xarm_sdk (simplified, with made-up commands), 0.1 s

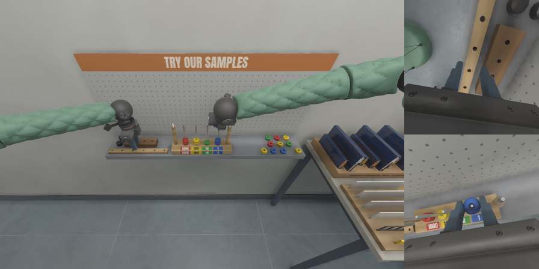R 736 -86 162, 57 0 -82, 0 -100 0, 31. L 705 328 60, 0 -1 -100, 100 0 0, 34. Base. Head 0 44. Camera 146 1 671, 72 -1 -70, -1 -100 0
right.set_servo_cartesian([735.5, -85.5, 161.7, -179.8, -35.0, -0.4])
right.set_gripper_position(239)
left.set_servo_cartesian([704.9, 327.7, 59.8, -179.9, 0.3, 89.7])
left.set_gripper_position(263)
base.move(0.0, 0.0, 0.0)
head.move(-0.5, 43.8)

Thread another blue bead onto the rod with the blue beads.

right.set_servo_cartesian([735.6, -84.6, 123.5, -179.8, -35.0, -0.3])
right.set_gripper_position(179)
left.set_servo_cartesian([704.9, 328.1, 59.8, -179.9, 0.3, 89.7])
base.move(0.0, -0.1, 0.0)
head.move(-0.4, 43.7)
